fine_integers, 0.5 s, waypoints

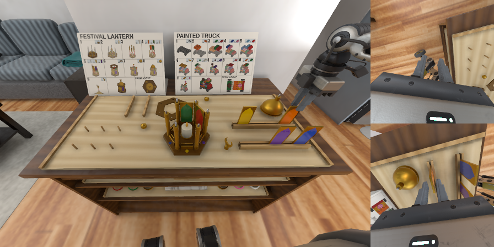R 436 -474 127, 0 0 -100, -99 15 0, 20. L 292 425 194, 0 0 -100, 81 -58 0, 30. Base. Head -9 46. Camera 120 -13 429, 69 -11 -72, -16 -99 0
43566,-47409,12733,-20519,23777,71,2044,29207,42520,19421,27913,14353,8,2967,0,0,0,-1579,8003

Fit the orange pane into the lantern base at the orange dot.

43494,-47320,10876,-20482,23732,-34,2044,29196,42525,19426,27913,14352,10,2967,0,-1,0,-1576,8003
